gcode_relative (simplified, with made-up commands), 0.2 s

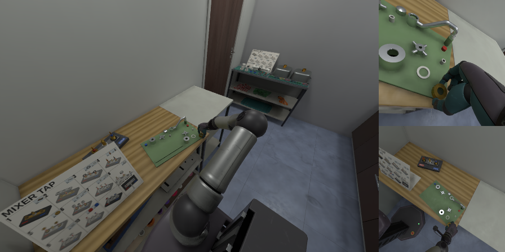R 358 -498 23, 4 7 -100, 94 -35 2, 19, tips 15 23 124, 15 71 126, 6 44 74, -10 40 66, -21 39 59. Base. Camera -7 87 756, 46 -56 -68, -77 -64 0

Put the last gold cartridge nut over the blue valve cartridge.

G91 G1 X0.0 Y0.0 Z0.0 A0.0 B0.0 C0.0 S2.4
M100 (thumb) 0.0 9.0 -2.7
M100 (index) 0.9 -8.2 -2.6
M100 (middle) 0.0 -0.5 -2.5
M100 (ring) 0.0 0.0 -3.1
M100 (little) -0.2 0.0 -2.1
